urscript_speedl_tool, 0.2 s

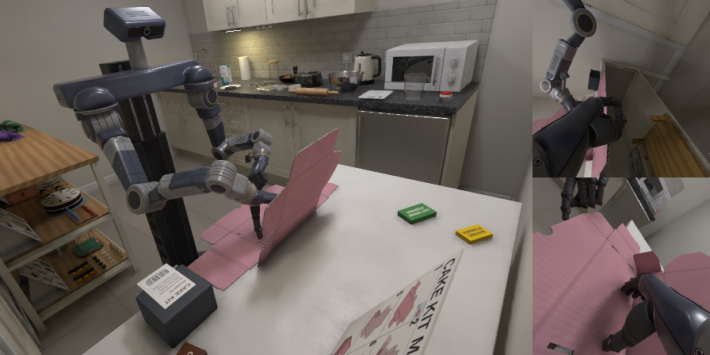R -39 529 734, 20 96 -17, 70 -2 71, 89, tips 15 -6 124, 20 98 125, 4 98 125, -12 99 122, -28 98 106. L -65 571 1001, 38 80 -46, 63 14 76, 0, tips 32 -77 95, 29 -110 121, 5 -41 64, -10 -38 58, -22 -37 54. Base. Camera 546, -5 45 89, 99 11 0

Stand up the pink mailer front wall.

speedl(in_tool([0.000, 0.000, 0.000, 0.00, 0.00, 0.00]), a=5) # right
rq_move(23) # right
set_thumb([0.000, 0.000, 0.000]) # right
set_index([0.000, 0.000, 0.000]) # right
set_middle([0.000, 0.000, 0.000]) # right
set_ring([0.000, 0.000, 0.000]) # right
set_little([0.000, 0.000, 0.000]) # right
speedl(in_tool([-0.002, 0.000, 0.001, 0.00, 0.00, 0.00]), a=5) # left
rq_move(255) # left
set_thumb([0.000, 0.000, 0.000]) # left
set_index([0.000, 0.000, 0.000]) # left
set_middle([0.000, 0.000, 0.000]) # left
set_ring([0.000, 0.000, 0.000]) # left
set_little([0.000, 0.000, 0.000]) # left
set_base([0.000, 0.000, 0.00])
